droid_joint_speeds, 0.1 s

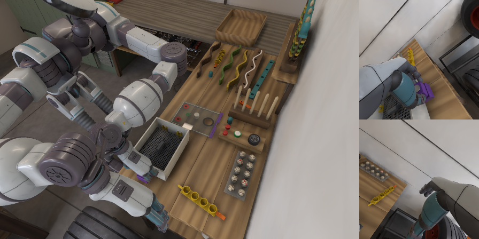R joints 133 74 -81 100 -100 75 -154, 751 -485 284, -1 0 -100, 100 0 -1, 119, tips 21 -14 152, 30 130 154, 6 130 155. L joints 123 -9 -93 89 61 -100 95, 613 -328 76, -12 15 -98, -99 -2 12, 36, tips 22 -30 153, 34 -86 154, 9 -86 154. Torso joints 352. Base. Camera 930 -586 880, -29 56 -78, 90 44 -2

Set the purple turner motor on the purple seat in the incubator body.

[0.00, 0.00, 0.00, -0.01, 0.00, -0.01, -0.01, 0.00, 0.000, 0.000, 0.000, 0.000, 0.000, 0.000, 0.000, 0.000, 0.000, 0.00, -0.01, 0.00, -0.03, 0.00, 0.01, -0.01, 0.83, 0.000, 0.000, 0.000, 0.000, 0.000, 0.000, 0.000, 0.000, 0.000, 0.000, 0.000, 0.000, 0.00]
